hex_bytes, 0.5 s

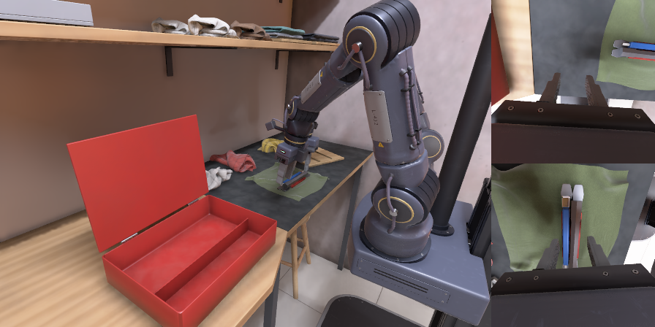R 215 403 979, -1 100 3, 85 3 -53, 46. L 130 363 785, -15 98 12, 62 0 78, 41. Base. Camera 471, 1 38 93, 100 -2 0

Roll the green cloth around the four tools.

98E9107DF8838A03CB9BF7B49078AB7FD86D808A8A800800800
